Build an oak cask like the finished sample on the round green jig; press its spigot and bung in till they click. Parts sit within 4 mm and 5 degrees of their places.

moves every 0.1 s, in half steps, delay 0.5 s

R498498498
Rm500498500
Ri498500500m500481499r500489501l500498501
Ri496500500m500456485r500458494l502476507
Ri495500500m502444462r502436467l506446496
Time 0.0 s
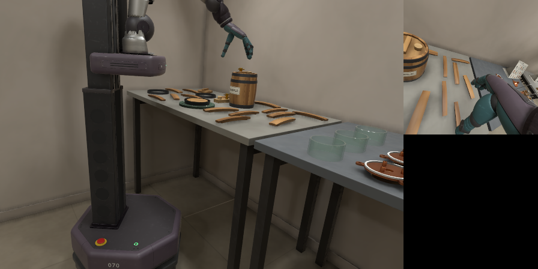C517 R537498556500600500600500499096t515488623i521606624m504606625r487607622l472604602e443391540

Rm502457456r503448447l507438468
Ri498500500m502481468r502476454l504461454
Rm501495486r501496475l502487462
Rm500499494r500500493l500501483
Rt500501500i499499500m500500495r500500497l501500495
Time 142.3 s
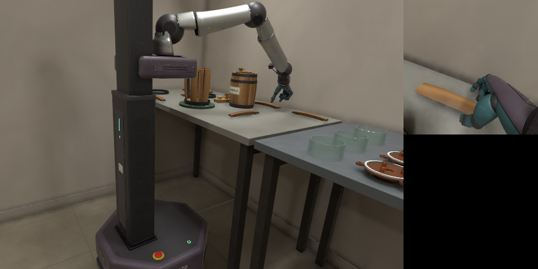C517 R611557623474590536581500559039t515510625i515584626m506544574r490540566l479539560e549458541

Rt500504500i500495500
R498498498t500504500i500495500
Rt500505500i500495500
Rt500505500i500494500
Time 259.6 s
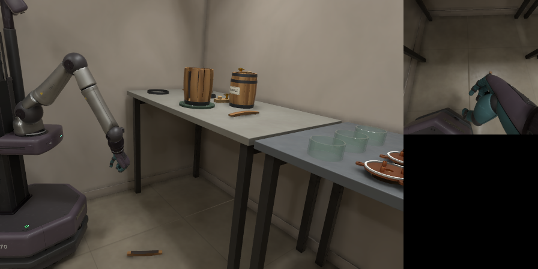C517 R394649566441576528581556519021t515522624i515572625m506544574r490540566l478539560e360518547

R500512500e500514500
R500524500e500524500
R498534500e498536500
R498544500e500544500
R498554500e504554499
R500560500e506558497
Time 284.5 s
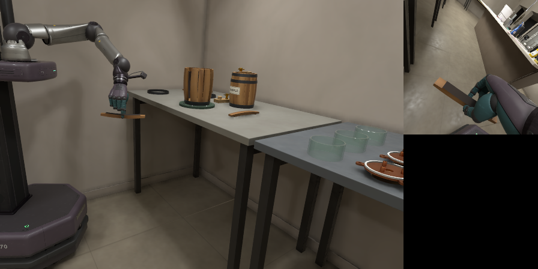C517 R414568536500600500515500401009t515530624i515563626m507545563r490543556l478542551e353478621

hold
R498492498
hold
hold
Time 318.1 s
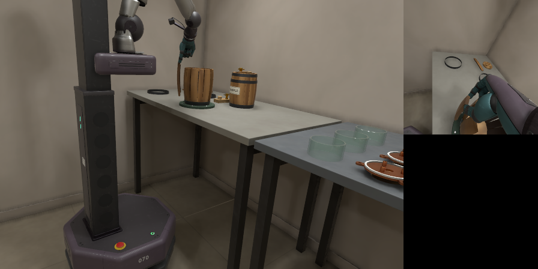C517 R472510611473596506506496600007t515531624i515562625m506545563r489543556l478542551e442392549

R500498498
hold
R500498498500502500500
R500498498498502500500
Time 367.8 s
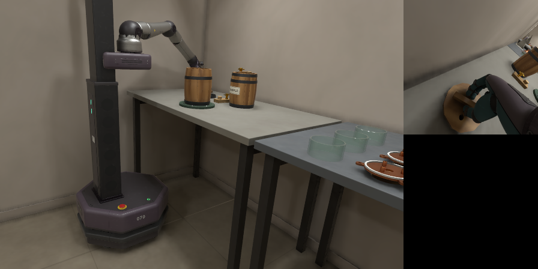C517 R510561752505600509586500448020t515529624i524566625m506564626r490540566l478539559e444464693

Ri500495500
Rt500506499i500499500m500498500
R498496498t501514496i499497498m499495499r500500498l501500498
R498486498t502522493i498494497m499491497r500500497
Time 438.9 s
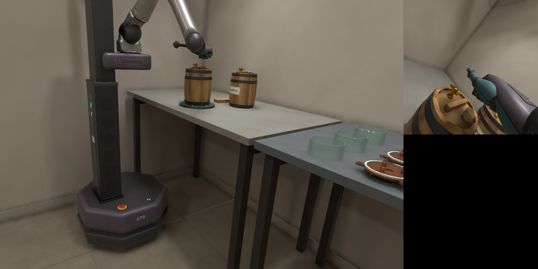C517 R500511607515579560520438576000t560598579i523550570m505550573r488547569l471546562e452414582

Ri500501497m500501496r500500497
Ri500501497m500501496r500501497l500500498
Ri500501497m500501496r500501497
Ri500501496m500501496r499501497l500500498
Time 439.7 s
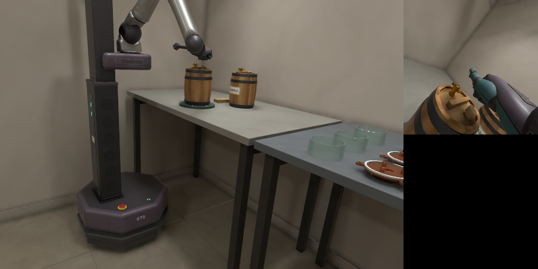C517 R500513607515579560520438576000t555600578i523550562m505550564r488547561l471546558e453415581

R504526499i500501496m500501496r500501497
R506532499m500501496r500501497l500500499
R504532499m500501496r500501497l500500499
R502524498m500502496r500501497
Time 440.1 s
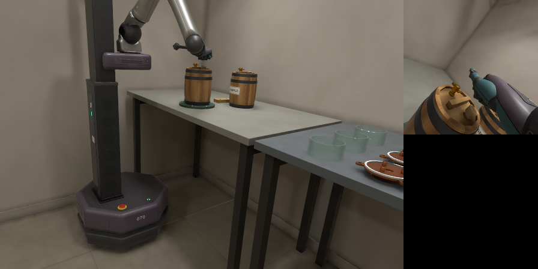C517 R500513607515579560520438576000t555600578i523549560m505548561r487547559l471546556e453415581

R500516500m500502496r500501497l499500499
R498510500m500502496r500501497l499500499
R496508501r500501497
R494508501r499501497l500501499
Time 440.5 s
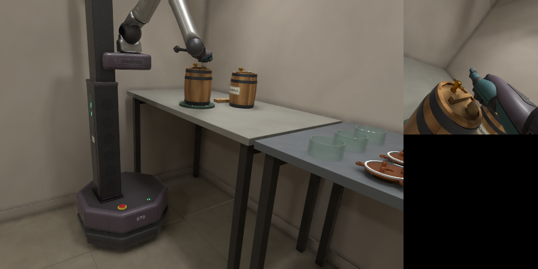C517 R501517606514579560520438576000t555600578i523547557m505547558r488546557l471546555e455418580

R490510503r499501497
R487512504r500501497l500501499
R485512504500500500500r500501497
R487512504r500502497
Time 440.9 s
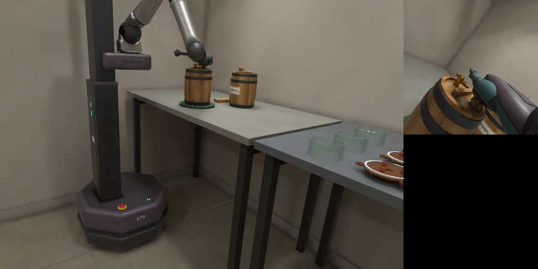C517 R501520606515579560520438576000t555600578i523547557m505545555r488545555l470546553e457420578

Rr500502497l500500498
R498512502r500502497
R502512502r500502497
R502514502r500502497
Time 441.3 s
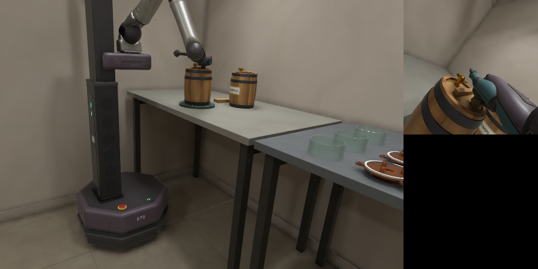C517 R500520606515579560519438576000t555600578i523547557m505545554r487544553l470546553e457420578

R500516502l500501498
R500520502r499502497
R499524504
R499526504500500502500e516518500
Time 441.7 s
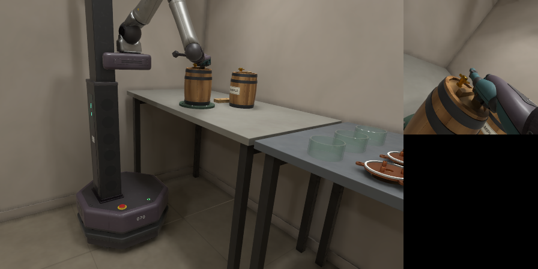C517 R499521607515579560519438576000t555600578i523547557m505545554r488543550l470545552e457420578

R499530506r500502498l500501498
hold
hold
Rl499501498
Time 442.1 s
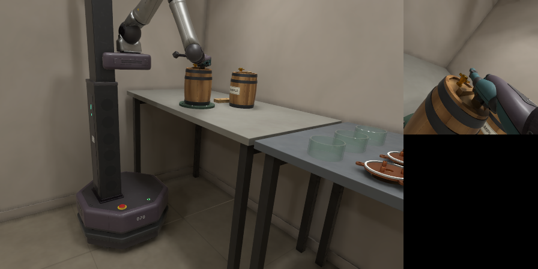C517 R500522607516579560519438576000t555600578i523547557m505545554r488543548l471545551e457421578

hold
hold
R500504502l500501498
R498474498
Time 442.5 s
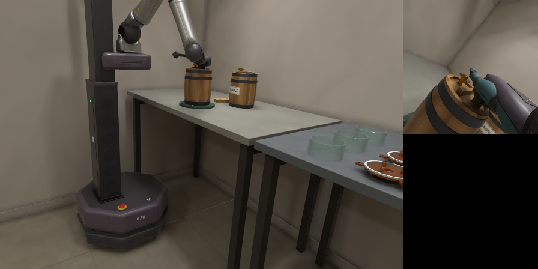C517 R500522607516579559518439577000t555600578i523547557m505545554r487542546l471544550e458421579

R496430487
R491390477
R489390474i500501498m500501499r500501501l500501500
R491414479
R496450487i500502498m500503498r500502499l500501498
hold
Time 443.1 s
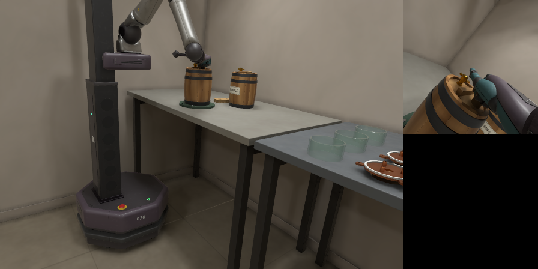C517 R500521606515580559519440577000t555600578i523547557m505545554r487542546l471544548e457420579

R498494500
Rm500503499
Rl499501499
Ri501501497m500502496r500502497
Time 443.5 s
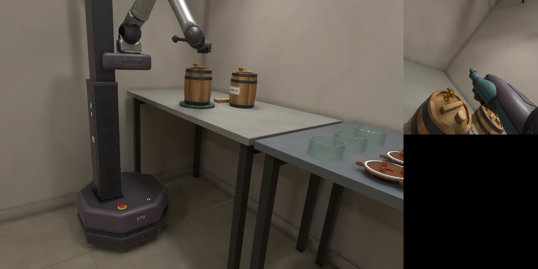C517 R499503602515579559519439577000t555600578i523546556m505545553r488542547l471544548e448410583

Rt509492506i500491505m500499499
Rt518469521i498487533m500492520r500501500l500500499
Rt507436539i498508563m500512560r501498506l503498503
Rt472411541i500555565m501551571r502498513l505498506
Rt446416525i502566539m501568552r502499514l506497509
Rt449446508m501547518r501501512l505498510
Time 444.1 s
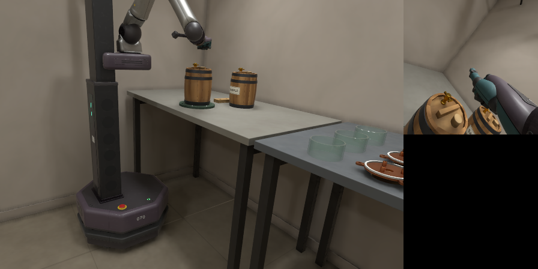C517 R498500602515579560519438576000t555600578i523546555m505545553r488542546l471543546e446409584

Rt477477498i501522497m500520500r500500508l503500506
Rt494490497i501511497m500510499r500500506l502500505
Rt497496499
Rr500500501
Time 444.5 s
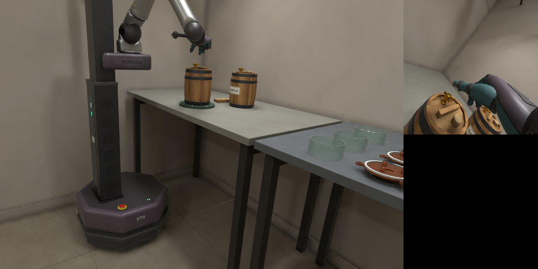C517 R498500602515579560519438576000t565544615i521550617m505550608r489540552l473541548e446409584

hold
hold
R500500502490510503500t500513501i500488501m500492500
R499500504481522506500t500516501i500484501m500488500
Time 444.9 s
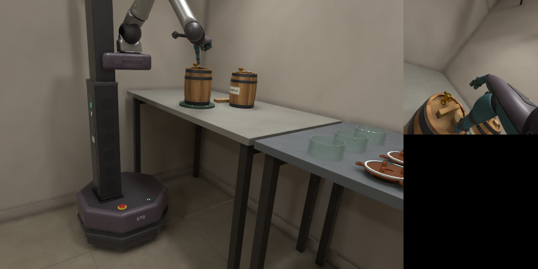C517 R498500602515579560519438576095t519491624i523602625m506601625r490540565l478540558e446409584

R499498508475530509500t500514501i500486501m500488500
R499496508472532510500t500512500i500488500m500488500
R501498508472532510500t500513500i500488500m500488500
R501498506472532512500t500513500i500489500m500488500
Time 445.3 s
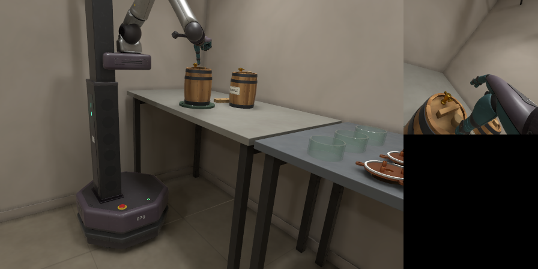C517 R498500602515579560519438576096t515488623i523605624m506606625r490540566l478539559e446409584

R501498508472532514500t500511500i500490500m500488500
R503498508474532517500t500502500i500495500m500489500
R503498506476532517500t500502500i500496500m500495500
R505500507475532519500t500498500i500499500m500499500
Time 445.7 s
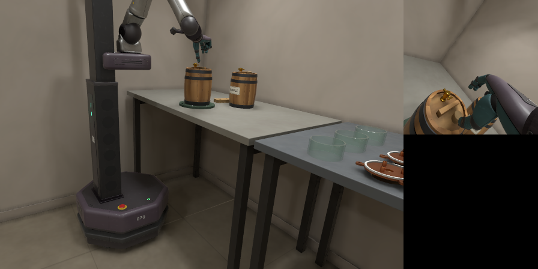C517 R499501602519587546534450580071t515505625i523588626m506593625r490540566l478539559e440403591

R505500507475532519500t500510498i500494499m500497499r500500499l501500499
R505502507477532519500t500503500i501500500m500498500r501500500l501500500
R505510505479530519500t500511498i500495499m500494499r500500499l500500499
R505520505481528520500t500497501i500503501m500500501r500500501l500500501
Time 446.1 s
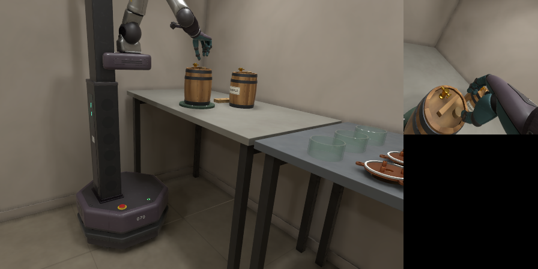C517 R500501603518595527554468578043t515518625i523575626m506578625r490540566l478539559e431396601

R504530503488520515500i500502500
R502536502493512507500
R498528500
R498514500
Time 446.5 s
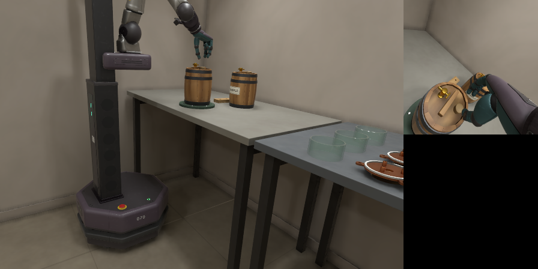C517 R500501603509599510572487569035t515523624i524571625m506574625r490540566l479539559e424393608

R498504500500500500500
hold
hold
R500514500
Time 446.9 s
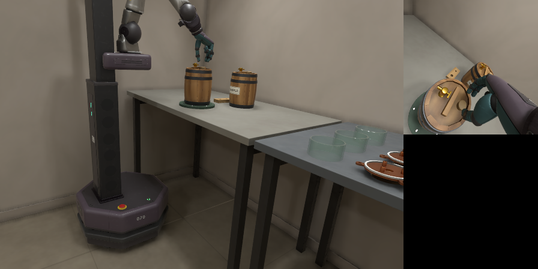C517 R501506603500600501581499559038t515521625i524573625m506574626r490540567l479539560e424393610

R498526498
R498536498
R501534496
R500524498
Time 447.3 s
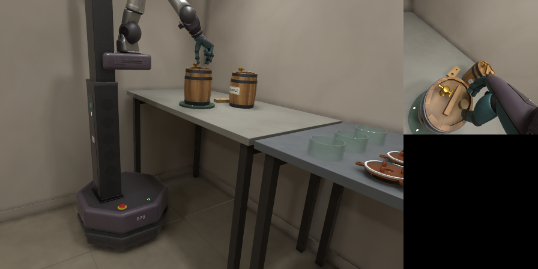C517 R501508603500600500581500558039t515520625i524573625m506574626r490540567l479539560e425393610

hold
R498502500
hold
hold
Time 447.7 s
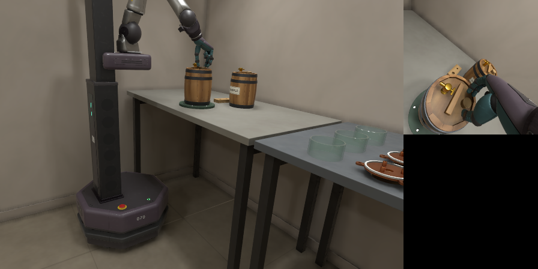C517 R501513603500600500581500558039t515520625i524573625m506574626r490540567l479539560e428394609

hold
hold
hold
R498498498
hold
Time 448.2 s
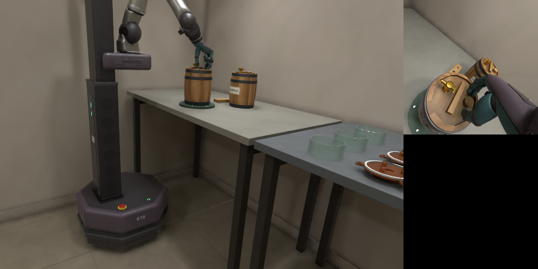C517 R501515603500600500581500558039t515520625i524573625m506574626r490540567l479539560e431395608

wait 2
Rt500506499i500496500m500494499
hold
Rt500506500i500496500m500494500
Ri500496500m500495500
Rt500503500i500496500m500496500
Rt500504500i500496500m500495500
Rt500504500i500496500m501500500
Rt500499500i500496500
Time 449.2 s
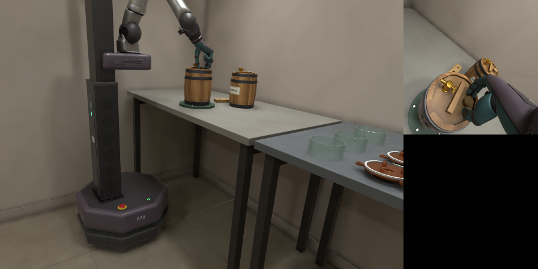C517 R501515603500600500581500558031t515524624i524571625m506569625r490540567l479539560e431395608

Ri500495500m500501500
Rt500505499i499499500m499496499r500500499
Rt500512497i499496498m499493498r500500497l500500498
Rl501500497
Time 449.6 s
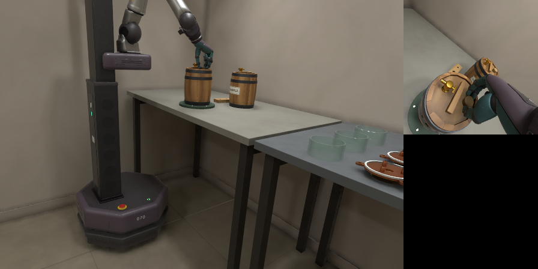C517 R501515603500600500581500558023t515527624i524566625m506565625r490540567l479539560e431395608

Rt501512497i499495498r500500497
Rm500494498r500500497l501501497
Rr500500497
Rr500500497l500500498
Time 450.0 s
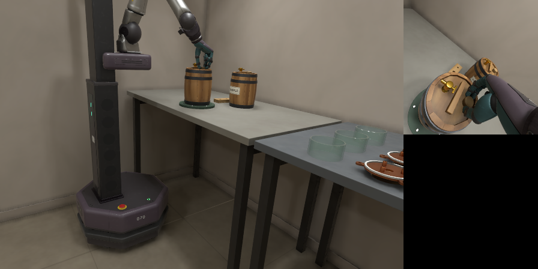C517 R501515603500600500581500558022t515528624i524564626m506565625r490540566l479539560e431395608

Rt501512497r500500497l500500498
hold
Ri499494499m500493498r500501497l500501498
R500496500t501513496m500493497l500501498
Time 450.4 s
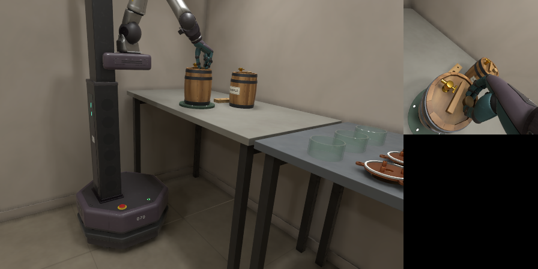C517 R501515603500600500581500558020t515529624i523564625m506564625r490540562l479540556e431395607

hold
R498494500r500501499l500501498
R498492500
hold
Rt501514496m500492497r499501499
